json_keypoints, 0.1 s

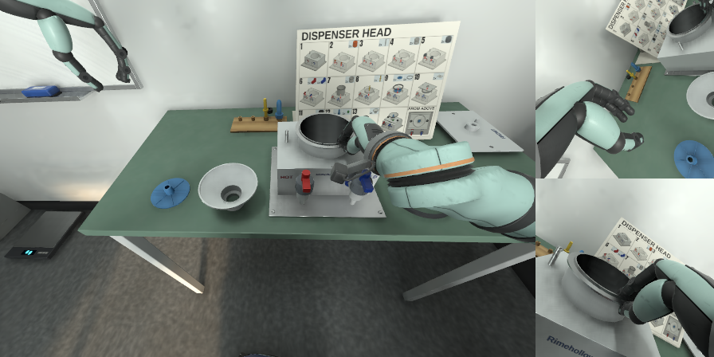R 594 -76 130, 49 25 -83, 87 -4 50, 0, tips 3 37 102, 18 39 104, 5 44 105. L 529 311 286, 0 0 -100, -91 42 0, 26, tips 12 -20 104, 21 -58 106, 5 -59 106. Base. Camera 258 15 392, 65 14 -75, 15 -99 -5
{"right": {"points": [534.8, -105.7, 230.4, 585.2, -75.6, 125.3, 602.5, -76.3, 135.3], "thumb": [3.3, 36.9, 101.5], "index": [17.8, 39.5, 104.4], "middle": [5.0, 43.9, 105.4]}, "left": {"points": [529.1, 311.5, 405.9, 508.5, 321.0, 285.9, 550.0, 302.0, 285.9], "thumb": [12.3, -20.0, 104.3], "index": [20.6, -58.0, 105.6], "middle": [5.1, -58.5, 105.6]}, "base": [0.0, 0.0, 0.000]}

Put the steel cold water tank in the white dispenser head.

{"right": {"points": [533.9, -106.6, 225.6, 584.6, -76.3, 120.7, 601.9, -77.0, 130.7], "thumb": [25.6, 60.1, 89.0], "index": [15.8, 27.5, 98.4], "middle": [3.9, 25.0, 91.5]}, "left": {"points": [528.8, 311.5, 406.0, 508.1, 321.2, 285.9, 550.0, 301.9, 286.0], "thumb": [12.2, -19.9, 104.3], "index": [20.6, -57.8, 105.6]}, "base": [-0.2, 0.0, 0.000]}
